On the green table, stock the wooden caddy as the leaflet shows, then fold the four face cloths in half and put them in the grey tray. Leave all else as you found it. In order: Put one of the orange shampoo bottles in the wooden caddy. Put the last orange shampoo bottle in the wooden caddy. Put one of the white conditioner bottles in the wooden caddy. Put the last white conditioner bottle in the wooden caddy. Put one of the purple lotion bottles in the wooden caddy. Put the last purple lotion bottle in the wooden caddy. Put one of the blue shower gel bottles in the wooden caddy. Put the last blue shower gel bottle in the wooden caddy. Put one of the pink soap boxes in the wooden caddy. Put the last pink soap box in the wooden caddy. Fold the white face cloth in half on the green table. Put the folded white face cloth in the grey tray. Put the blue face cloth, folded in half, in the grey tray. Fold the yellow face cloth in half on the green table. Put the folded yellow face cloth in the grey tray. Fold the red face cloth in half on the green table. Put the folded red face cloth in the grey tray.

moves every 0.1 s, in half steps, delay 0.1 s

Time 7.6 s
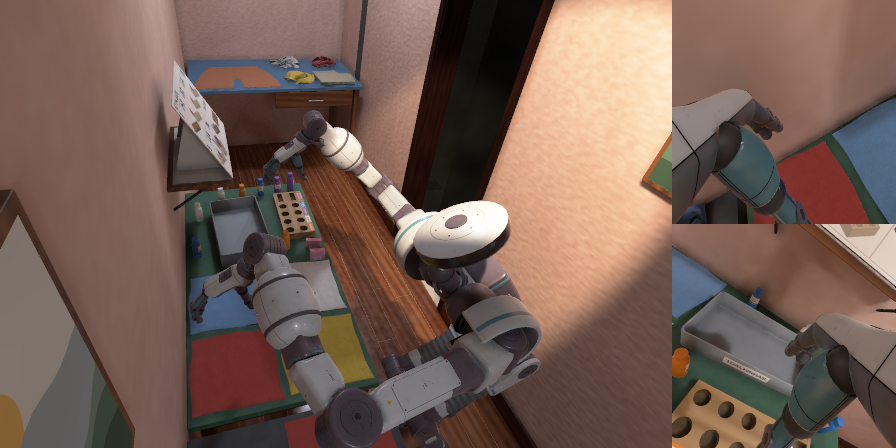C538 R469720599499600500404499473119t521486652i530630654m506630655e573743623 L441726434500600500596500528119t522514652i530370654m506370654e523704345

hold
R500498500 L500496500
R500490500e495496498 L500488500e496512506
R502478499e492488496 L503478501e495518510
R502468499e495478498 L503470501e497508514
R502462499e495470498 L502462499e499494513
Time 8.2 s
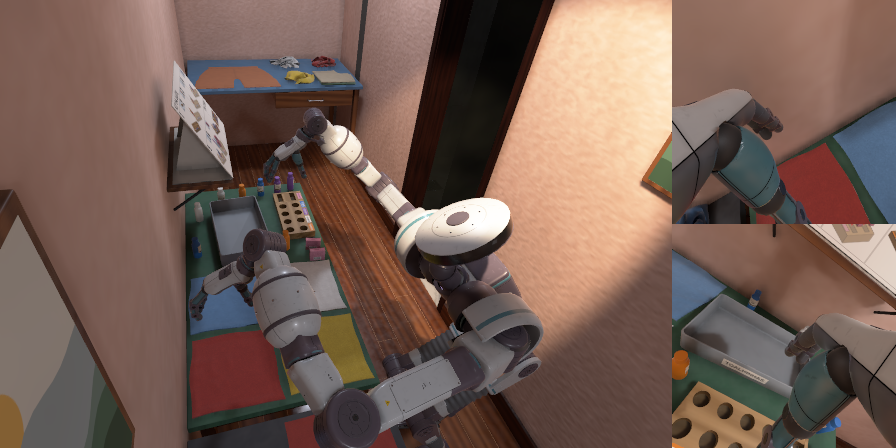C538 R469716599499600500404499473119t521486652i530630654m506630655e572741623 L441723434500600501596500528119t522514652i530370654m506370654e522706347

R501454502e493464498 L500454500e499488515
R500448500e493458498 L500446500e498484518
R500448500500500500500e496456500 L500448500e500478517
R500450500e497456499 L500452500e500474513
R500456500e498460501 L500456500499500503500e502474510
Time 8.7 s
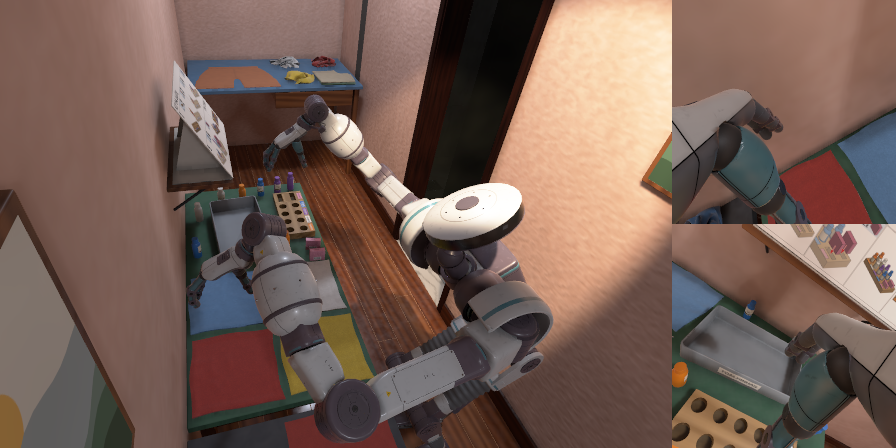C538 R469703599499600500404499473119t521486652i530630654m506630655e571731623 L441709434500600501596500528119t522514652i530370654m506370654e522702351

R500464500e500468500 L500466500e503478508
R500464500e500468500 L498464501e502476510
R498462501e500464500 L498462501e502474510
R500462500e500464500 L500462500e502472510
R500458500501500502500e497464499 L500458500e502472510
